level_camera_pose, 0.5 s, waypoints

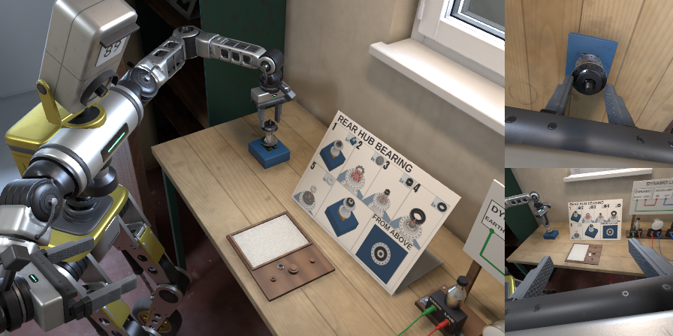R -222 578 452, 69 26 67, 71 -10 -70, 110. L 53 874 1249, 0 100 0, -89 0 -46, 46. Base. Camera 1019, 0 65 76, 100 0 0
R445644363569526567571490430110 L513719562500600500411500454046 B500500500

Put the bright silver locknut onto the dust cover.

R444644363 L513713561500600500411500454046
